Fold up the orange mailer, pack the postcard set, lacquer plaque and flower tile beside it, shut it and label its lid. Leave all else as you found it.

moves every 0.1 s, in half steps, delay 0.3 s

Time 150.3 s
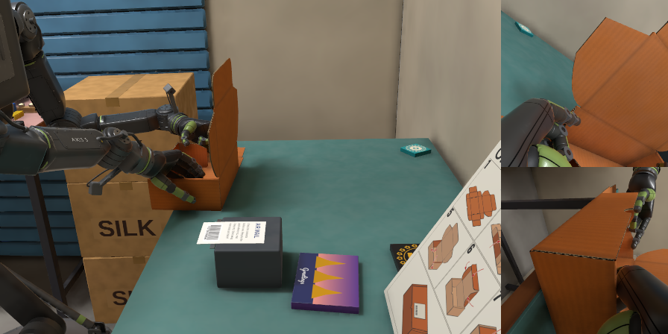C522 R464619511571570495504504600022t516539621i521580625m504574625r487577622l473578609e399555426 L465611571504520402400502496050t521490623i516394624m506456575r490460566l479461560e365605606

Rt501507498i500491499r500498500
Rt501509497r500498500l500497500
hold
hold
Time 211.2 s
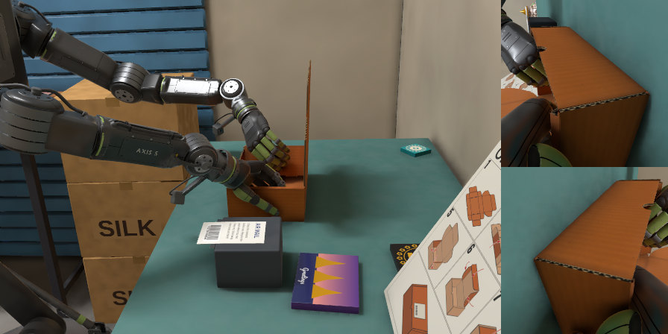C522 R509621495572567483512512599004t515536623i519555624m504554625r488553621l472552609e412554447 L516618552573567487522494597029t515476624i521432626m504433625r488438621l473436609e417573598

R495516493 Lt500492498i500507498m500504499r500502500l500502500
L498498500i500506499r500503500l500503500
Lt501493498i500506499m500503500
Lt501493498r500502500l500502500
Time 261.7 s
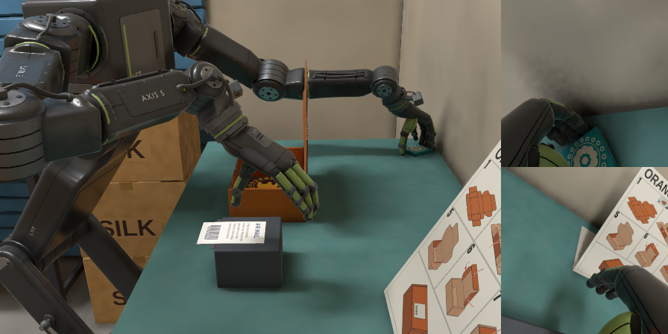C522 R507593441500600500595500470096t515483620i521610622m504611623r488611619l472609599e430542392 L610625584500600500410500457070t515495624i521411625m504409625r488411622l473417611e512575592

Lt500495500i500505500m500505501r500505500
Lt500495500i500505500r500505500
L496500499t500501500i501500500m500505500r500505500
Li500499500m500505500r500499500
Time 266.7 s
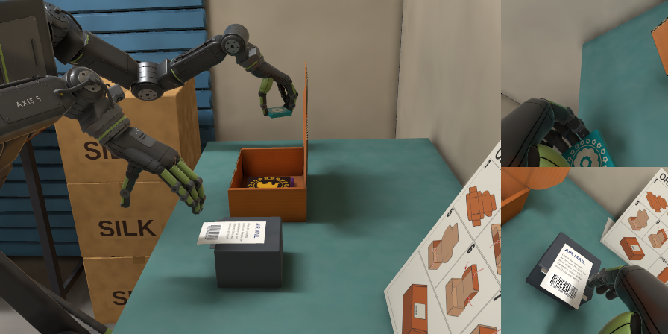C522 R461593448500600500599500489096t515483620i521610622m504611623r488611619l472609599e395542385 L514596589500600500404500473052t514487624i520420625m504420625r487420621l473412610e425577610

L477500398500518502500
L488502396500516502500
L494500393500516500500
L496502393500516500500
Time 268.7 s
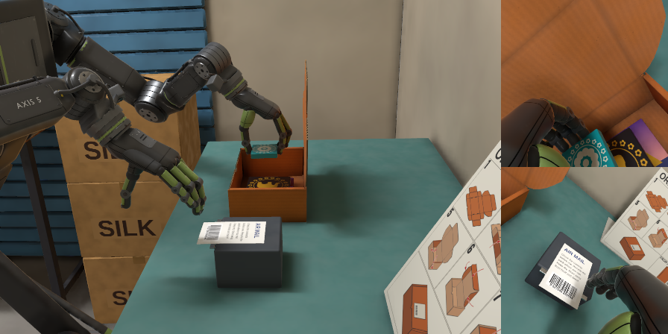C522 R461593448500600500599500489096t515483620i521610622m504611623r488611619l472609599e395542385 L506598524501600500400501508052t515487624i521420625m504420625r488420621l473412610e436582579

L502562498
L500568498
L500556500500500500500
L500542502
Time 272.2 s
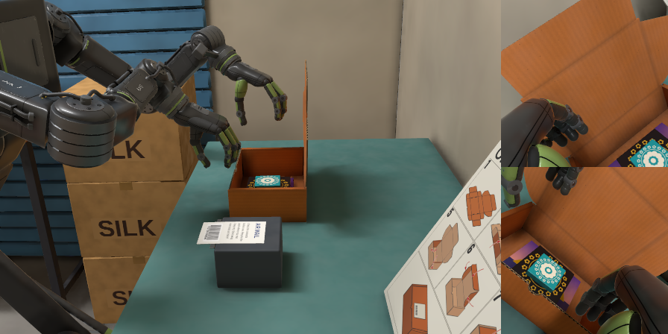C522 R481599515510600500600490502025t516529623i521567625m504570625r488571622l472573609e439555437 L505583549514595472408523532070t515496625i521411625m504410625r488411621l473410609e423582608

R524510584501494494500m500501500e506504585 L514446582471530480500
R520516573e500506575 L533456561471530480500
R513526547501498496500 L555472529471530480500
R508534524 L575486502473528480500
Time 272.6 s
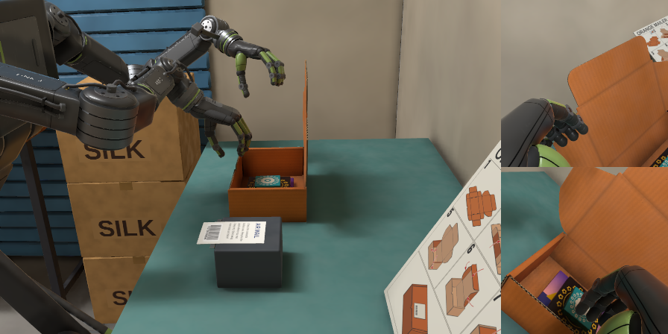C522 R487601535513599500599487506030t515525624i521569626m504570626r488571622l472573609e442555456 L507570569519583448422545544070t515496625i521411625m504410625r488411621l473408608e416578618

R503534507 L569494489479522484500
R498526500 L551498488486514489500
R496518499 L536500491491510492500
R496516501 L534498494491510492500
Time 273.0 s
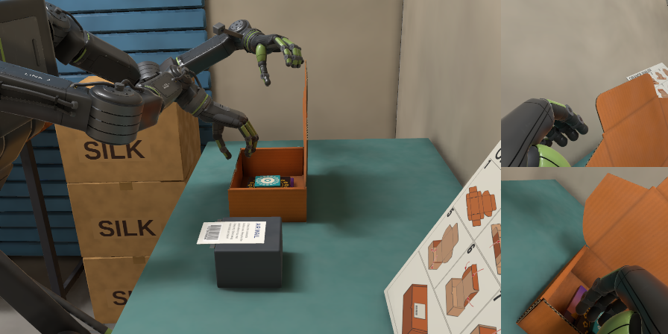C522 R489608543514599500599486507031t515524624i521570626m504570625r488571622l472573609e440559464 L521566571517568429439564547070t515496625i521411625m504410625r488411621l473408608e431573607

R498518500 L538500493491510492500
R499518496 L536500491491508492500
R499510496 L518498491
L501496494500502500500
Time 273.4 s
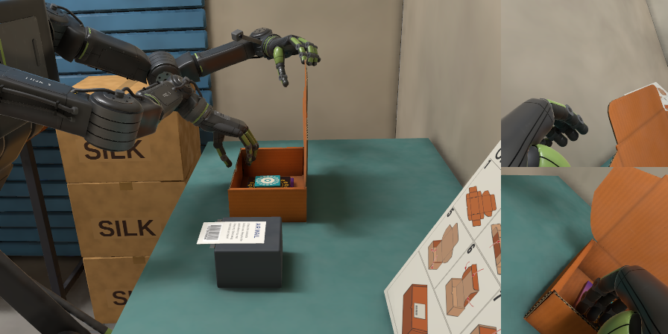C522 R489613543514599501599486507031t515524624i521570626m504570625r488571622l472573609e439561465 L530566570514562422447571546070t515496625i521411625m504410625r488411621l473408608e442564600

L496498499500500500500
hold
hold
hold
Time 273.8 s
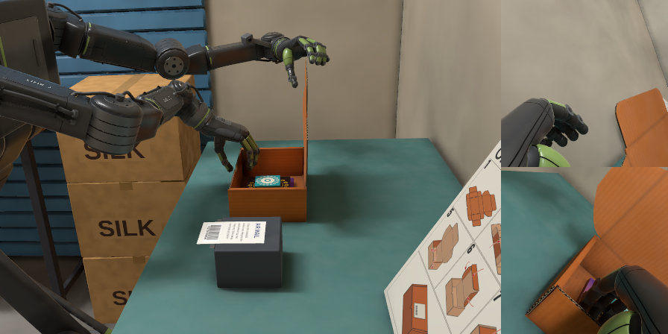C522 R489614543515599501599485507031t515524624i521570626m504570625r488571622l472573609e439562465 L533566569513559421449573546070t515496625i521411625m504410625r488411621l473408608e446558597

hold
L493496495
hold
R498496498 L493496495
L494494497
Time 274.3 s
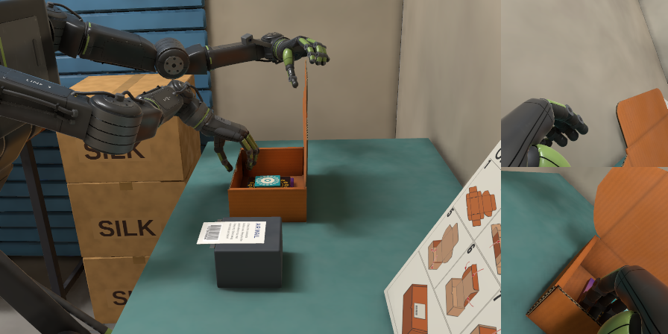C522 R489614543514599501599486507031t515524624i521570626m504570625r488571622l472573609e439562465 L532566569513559421449573546070t515496625i521411625m504410625r488411621l473408608e445558597

hold
hold
R496500497t500505500i500494500m500495500r500495500l500495500 L494498470r500503500l500504501
R496500497500498500500 L490498445t500492500i500504500m500502500
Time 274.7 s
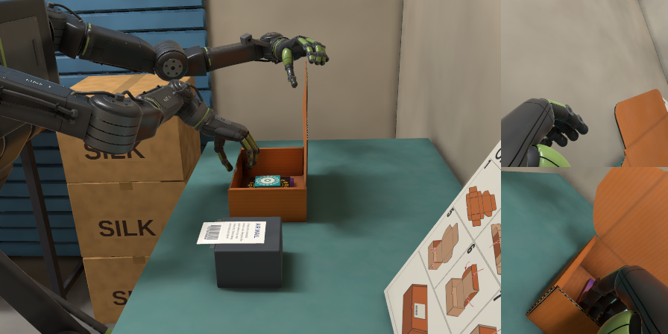C522 R489614543514599501599486507031t515524624i521570626m504570625r488571622l472573609e439562465 L532566568514559421449573546070t515496625i521411625m504410625r488411621l473408608e445559597

Ri500494500m500495500r500495500l500495500 L489498433t500496500m500504500
Rt500504500i500494500m500495500r500495500l500495500 L490494435t500490500i500505500
Ri500494500m500495500r500495500l500495500 L490496437t500501500i500501500
Rt500504500i500494500m500495500r500495500l500495500 L490498437
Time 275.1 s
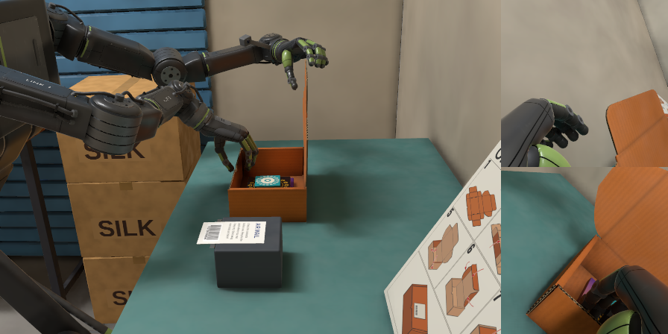C522 R489614542514599501599486508021t515528624i521564626m504565625r488566622l472568609e439562464 L531566559514559421449573546063t515491625i521414625m504412625r488413621l473412609e443566595

R498498500t500504500i500494500m500495500r500495500l500495500 L490498437
Rt500504500i500494500m500495500r500495500l500495500 L492496439
Rt500504500i500494499m500495500r500495500l500495500 L493496462
Rt500504500i500498499m500495500r500495500l500495500
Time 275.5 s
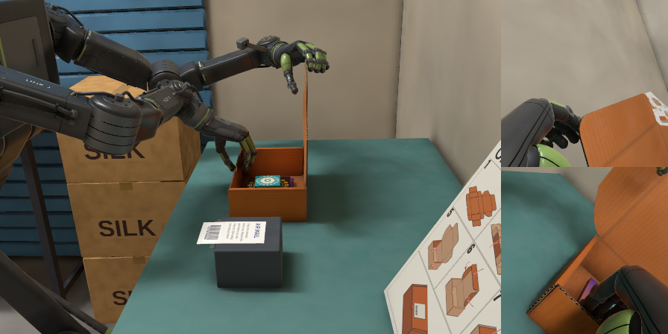C522 R489614542514599501599486508010t515533624i521557626m504559625r488559622l472561609e439562464 L530566546514559421449573546062t515491625i521415625m504414625r488413621l473412609e441572590

R496504499t500504500m500495500r500495500l501495500 L496498499
R498510500t500505498i499495498m500499499r500493500l501493500
R498514498t502515494i499488496m501497498
R498512498t503525488i498483493m501495496 L496498497501500496500
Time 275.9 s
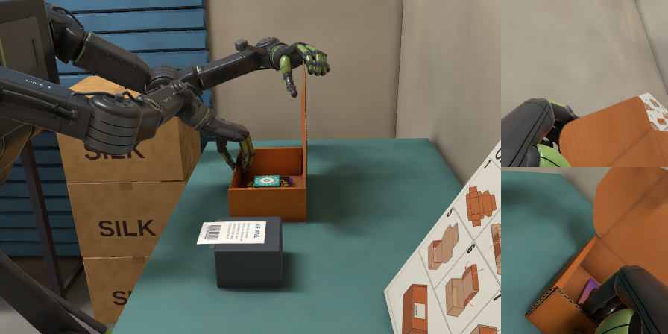C522 R489615543514599501599486508001t515537624i521554626m504552626r488552622l472554609e439562464 L529566541514559421449573546062t515492625i521415625m504414625r488413621l473412609e441574588

R498510498t503527487i498482492m501494496r501495497 L494500497498500479500
Ri500481492m500494497r501494497 L492502500497500463500
Rt504525488i501481491 L490504500497500455500
Rt502525488i497481491 L488506500495500452500
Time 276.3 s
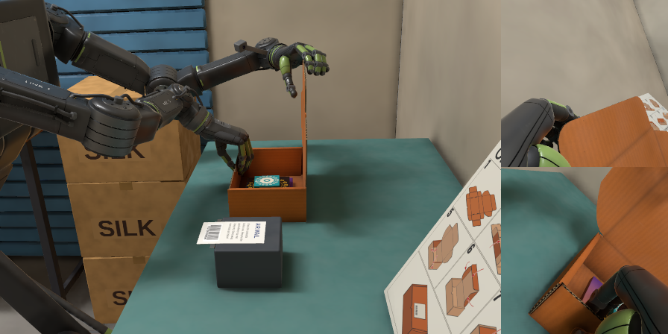C522 R489617543515599501599485508000t515540623i518552625m505551624r487549622l473550609e438563465 L529566541518558420454576545062t515492625i521415625m504414625r488413621l473412609e440575587

L484506501495500450500
L478508500495500450500
L473510501496498448500i501501500
L473512501495500450500t495499500r500504500l500503500
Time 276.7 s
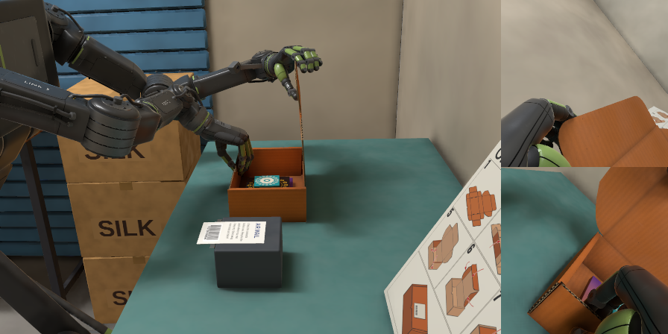C522 R489617542515599501599485508000t516540623i523552626m504551624r487548622l473549609e438563465 L527566541536546419484589543064t518492625i520413625m504414625r488413621l473412609e437580584

L478514500497500455500t495495500i501504500m500502500r500506500l500505500
L480518500497500461500t495491500i501506501m500503500
L480520500497500463500t495493500m500502500
L480522498496502467500t496498500i501504501e494504497
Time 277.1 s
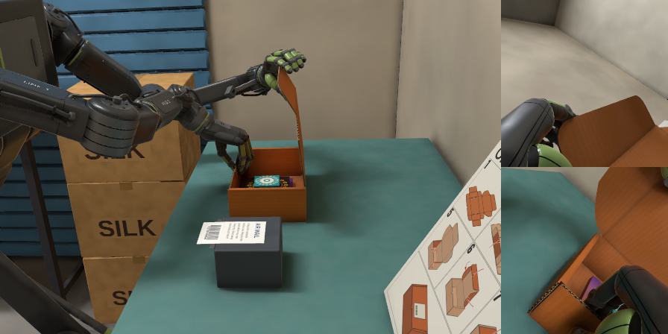C522 R489617542515599501599485508000t516540623i523552626m504551624r487548622l473549609e438563465 L522568542551526418519589540061t520490625i520413625m504415625r488418621l473416609e433585581

L478534500498502479500t497502500i500503500m500499500
L478546500t498504500i500502500
L486550499t499506500m500498500r500495500l499495500
L496550499i501503500
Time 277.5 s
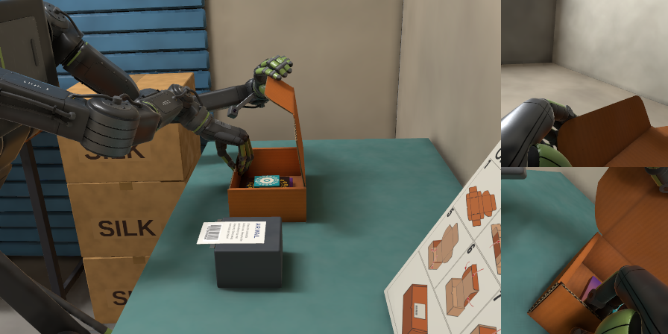C522 R489617542515599501599485508000t516540623i523552626m504551624r487548622l473549609e438563465 L518572542555515417535585539057t516486625i521412626m504416625r488419621l473417609e431588580

L505546497i501506500
Rt500525489m501496498r501494497 L513542494i501510500
L517536495i501511500
L515530495i501510500m501503500
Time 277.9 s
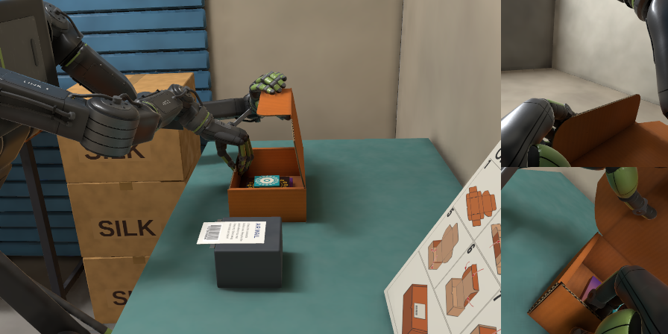C522 R489617542515599501599485508000t516540623i523552626m504551624r487548622l473549609e438563465 L516581542554513417537585538066t515492625i521408625m504413625r488415621l472412609e431588579

L509522496i501509501m501505500
hold
L502504498m500505500r500503500
Li500504500
